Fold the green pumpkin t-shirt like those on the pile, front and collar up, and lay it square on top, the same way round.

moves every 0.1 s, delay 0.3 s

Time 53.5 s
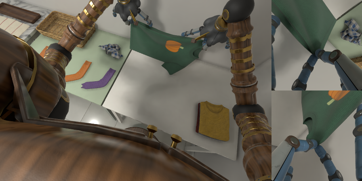C566 R593632384517589543533454583000t500488675i623500675m500507673r384500677e617636282 L492631425517589542467545417000t500509680i616500677m500490679r385500677e404624352

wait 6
R503499503 L502498503
R505499508 L504498509
R506500510 L505499511501500500500
R507500511 L504500511
R506499510501500499500 L504499510
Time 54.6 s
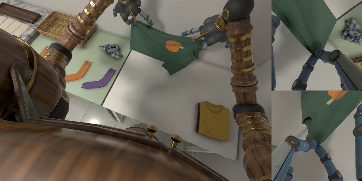C566 R593632385517589543533454583000t500488675i623500675m500507673r384500677e617635283 L492631426517589542467545417000t500509680i616500677m500490679r385500677e404623352

R505499509 L504498509501500499500
R505499508 L504499508502500499500
R505500508501500500500 L503500508
R504503506 L503503507
R503506505 L503507505
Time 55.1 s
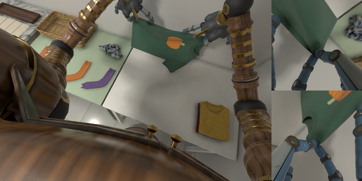C566 R596632392518589543533454583000t500488675i623500675m500507673r384500677e618633285 L495631433517589542467546417000t500509680i616500677m500490679r385500677e407621355

R502511502 L502511502
R501514500 L501513499e499505496
R500513496500500500500 L499513494500501500500
R498511491499500500500 L497511491499501500500
R495510487499500501500 L495510487498500501500
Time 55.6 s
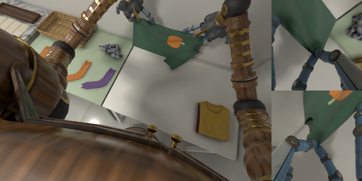C566 R598635395517589543533454582000t500488675i623500675m500507673r384500677e617633286 L496635437517589543467547418000t500509680i616500677m500490679r385500677e408622354

R494510484498500501500e499507492 L495509484
R494510481e499507491 L494508481499500501500
R493509479498501501500e497510490 L492509479498500501500
R492510478 L492509478498500501500
R492510478498500501500 L492510478498500501500
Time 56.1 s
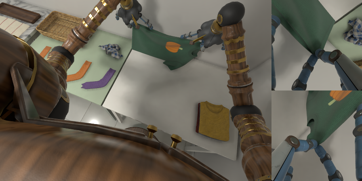C566 R596642391517590541533455583000t500488675i623500675m500507673r384500677e616638281 L494642432517589542466545417000t500509680i616500677m500490679r385500677e406627350

R492511478 L492511478498500501500
R493512480498500500500 L493513480498500501500e495509488
R494514481498500501500 L494513482498500500500e495509488
R494515482498500501500 L493514482498500500500e496510487
R494515482498500500500 L493515482498500501500
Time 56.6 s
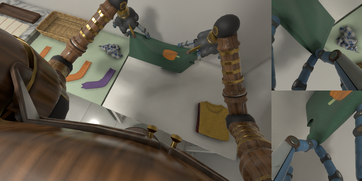C566 R591649379516591539534458584000t500488675i623500675m500507673r384500677e613645274 L489648420516591539466542416000t500509680i616500677m500490679r385500677e402634343

R493515481498500500500 L494515482
R493516481 L494516481
R494517482499500501500 L494517481499500501500
R493518482e491511483 L494517481498500501500
R494518482498500500500 L493517482
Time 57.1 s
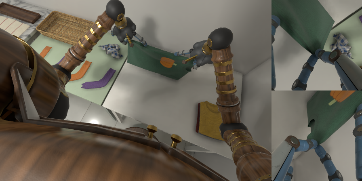C566 R587657369515592536534461586000t500488675i623500675m500507673r384500677e608652266 L486657410515592537465540415000t500509680i616500677m500490679r385500677e399640334

R494519481 L493518482498499501500
R494519481498501501500 L494518482e497509482
R493519481 L493518482499500501500
R493518481 L493519481
R494518481499500500500 L493518481498500501500
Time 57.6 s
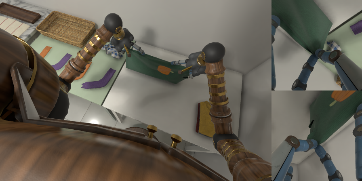C566 R584668360514593534534463586000t500488675i623500675m500507673r384500677e601660255 L482667401514593534466537414000t500509680i616500677m500490679r385500677e398648322

R494519481498500500500 L493517481
R494519481498500500500e476511480 L493518482498500501500
R493518482498500500500 L494518482
R494515484 L495514485
R496512487e477506487 L496511488499500500500
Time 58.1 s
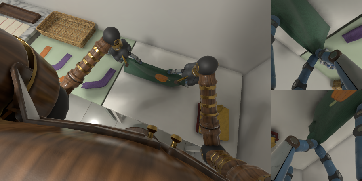C566 R580679351513594532535465587000t500488675i623500675m500507673r384500677e589668243 L478678392513594533465535413000t500509680i616500677m500490679r385500677e396654309

R497510489499500500500e487503490 L496510489498500501500
R497511489498500501500e500501490 L496510489e492497495
R496512487e512499487 L496511488e485492497
R496513485e520497485 L496512486499500500500e481489498
R496515483499500500500 L495514484498500500500e478486500
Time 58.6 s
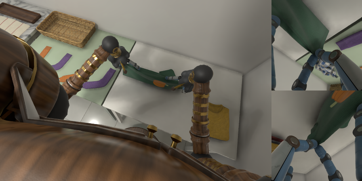C566 R578685345513594531535466588000t500488675i623500675m500507673r384500677e575672234 L476685386513594531465534413000t500509680i616500677m500490679r385500677e394656300

R494516483498500501500 L494516483e476483501
R494517483 L494517483498500501500e476482502
R494517483498500501500e525492486 L493517483e478481504
R495516483498500501500e530490489 L494516484e478480505
R494516483e532489491 L494515484498500500500e479480506
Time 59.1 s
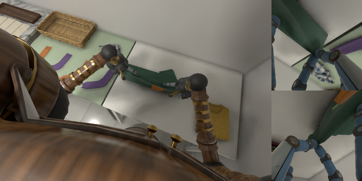C566 R574694337512595529535469588000t500488675i623500675m500507673r384500677e586670225 L472694378512595529465531412000t500509680i616500677m500490679r385500677e382649298

R495515484499500502500e531488492 L495514484e482480508
R495515484498500502500e523490492 L495514484498501500500e483480509
R495514484e520490494 L494514484e484479510
R494514485e523488496 L494514485499500500500e486480511
R495513485499499501500e519490496 L494513485499500500500e491486506
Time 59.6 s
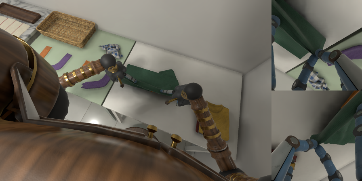C566 R571703329512596527536471589000t500488675i623500675m500507673r384500677e603664218 L469702370510596527465529411000t500509680i616500677m500490679r385500677e371639301

R495512486 L495512485498500500500e492488505
R496511486498500501500 L495511486498500501500e493486510
R495511486498500501500e510494498 L495511487e495489508
R495511487498500501500e518490502 L495511487498500501500
R496511487498500501500e515492502 L495510488497500500500
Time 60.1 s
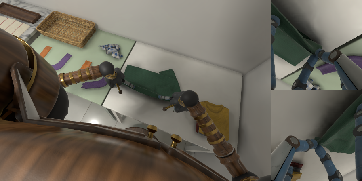C566 R568711321511596525536473589000t500488675i623500675m500507673r384500677e612659215 L466710362510596525464527410000t500509680i616500677m500490679r385500677e364630304

R497510488498500502500 L496509488
R496509488498500502500 L496508488498500501500
R496507488498500501500 L496507487e499497502
R496506488498500500500 L496506488498500501500e497492506
R496505488 L496504489e496490507
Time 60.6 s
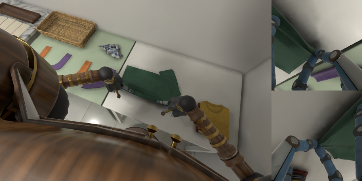C566 R565717314509597521536477590000t500488675i623500675m500507673r384500677e618656214 L463716355509597522464523410000t500509680i616500677m500490679r385500677e362627304

R496504488 L496504489e496491506
R496503489500500501500 L496503488e496493502
R496503489e510494500 L496502488
R497502489e513492505 L496501490
R497501490e512493505 L497502491
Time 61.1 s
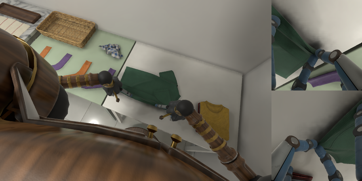C566 R563720308508598519536479591000t500488675i623500675m500507672r384500677e619655211 L461720349508598519464521409000t500509680i616500677m500490679r385500677e360623306

R498500494e507495503 L498501494
hold
R500500499 L500499498
hold
hold
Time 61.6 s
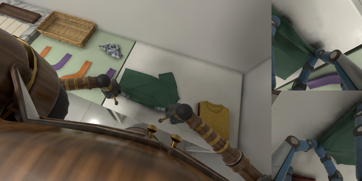C566 R561721304508598519537479591000t500488675i623500675m500507672r384500677e624651212 L459721345508598519464521409000t500509680i616500677m500490679r385500677e358622304

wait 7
R500501498 L500500499
R500502498499500500500 L500501498499500501500
R500503498498500500500 L500503497498500501500
R500504499498499501500 L500503498
R500503499 L500503498499500501500
R500502498499500501500 L500502498498500501500
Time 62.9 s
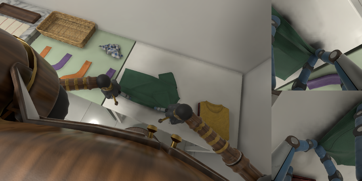C566 R561722304508598519537480591000t500488675i623500675m500507672r384500677e624651212 L459721345507598519463520409000t500509680i616500677m500490679r385500677e358622304

hold
hold
R500500499
hold
hold
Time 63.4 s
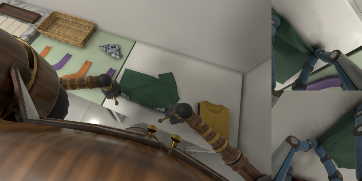C566 R561724303506599516536483592000t500488675i623500675m500507672r384500677e624651213 L459723344506599516463517409000t500509680i616500677m500490679r385500677e359623305

hold
hold
L500500499
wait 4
Rt500514490i510500494m500482487r498500499 Lt500476483i502500499m500532476r497500499
Rt500503496i508500495m500497496r488500494 Lt500491491i513500493m500515488r486500493
Rt500487502i515500490m500516504r478500487 Lt500510498i517500491m500492498r476500486
Rt500482504i518500486m500524507r479500487 Lt500517501i522500486m500482501r478500486
Rt500482505m500524508r484500489 Lt500519501i519500487m500479502r485500489
Rt500492502m500513504r489500492 Lt500511500i513500490m500486502r491500492
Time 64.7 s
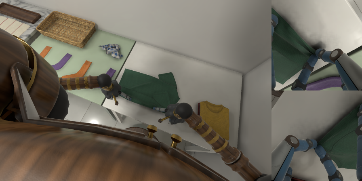C566 R561724303506599516536483592000t500487675i628500672m500507672r377500673e624652213 L459723344506599516463517409000t500510679i623500673m500490678r376500673e359623305

Lm500495501
Ri504500496m500501500 Lt500499500m500500501
Lt500499500i501500499
Ri504500496r498500498 Lm500501500
hold
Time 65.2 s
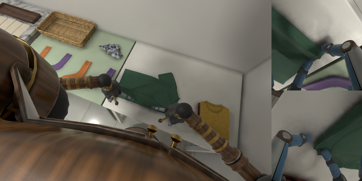C566 R561724303506599516536483592042t500469679i643500660m500531679r355500659e624652213 L459723344506599516463517409038t500529678i645500658m500471679r355500658e359623305

hold
R500496499t500501499i503500497m500498499r498500498 L500496499
R500491499t500506498i502500498m500491497r499500499 L500492499
R501489499t500512495i499500501m500483492r502500502 L500489499
R501488500t500500501i504500496m500500501r497500497 L500488500
R501487501499500500500t500500501i504500496m500499500r497500497 L501487500
R501486501t500495503i505500496m500508504r496500496 L501487500
R500486501r495500496 L501488501
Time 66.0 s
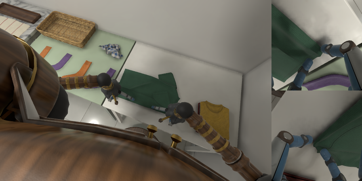C566 R561721303506599516536483592027t500476676i641500662m500523676r358500661e624651213 L459720344506599516463517409036t500527678i646500658m500472679r354500657e358622306

R501487502 L501488502499500501500
R501488504499501500500r497500497 L501489503
R501489507498500501500 L503489505499500500500
R501489513 L504489508498500500500
R501488518499500500500 L505489512
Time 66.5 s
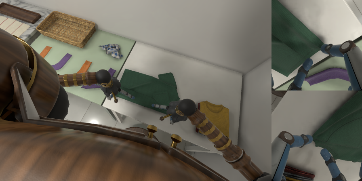C566 R561714304506599515536484592034t500473679i645500659m500527678r356500659e624652215 L459714345506599516463517408036t500527678i646500658m500472679r354500657e358620307

R502488522e484512518 L506489515499500501500
R502489526499500500500e481512520 L507490517499500501500
R501490529499500501500e481511525 L509490520499500501500
R501491532499500501500e482510529 L509491521499500501500
R502492533499501500500e482508531 L509493522498500501500
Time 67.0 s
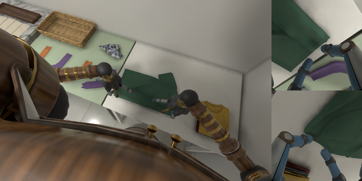C566 R562707313505599512537487592036t500472679i646500658m500528678r354500658e619656222 L461708351505599513463514408036t500527678i646500658m500472679r354500657e360618313

R502493534499500500500 L509494522
R502496534500500500500 L509496522499500500500
R503498532500500500500 L509497521499500501500
R503499532500500500500 L509498519499500501500
R504499532500500501500 L509499519499500500500
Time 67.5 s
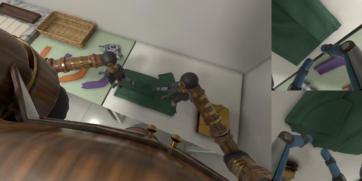C566 R563703330503600508537491593036t500472679i646500658m500528678r354500658e609660237 L466704363504600509463510408036t500527678i646500658m500472679r354500657e366618323

R504500532500500501500e504489531 L508500520499500500500
R504501532e506487532 L508500519499500501500
R504501532500500500500e505486531 L508500519499500501500
R504502531500500501500e503486530 L509501518499500500500
R504502531500500501500 L508501518499500500500
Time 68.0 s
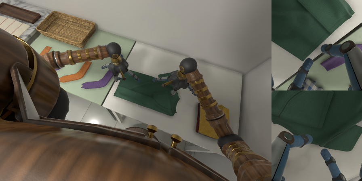C566 R564703346502600505537495593036t500472679i646500658m500528678r354500658e607658254 L470704373503600506463507407036t500527678i646500658m500472679r354500657e373619332

R505502530 L507502517
R504503528501500500500 L507502517500500501500
R504504527500500501500 L507503515499500501500e514497515
R504503526 L507502514
R504503524 L506502514500500500500
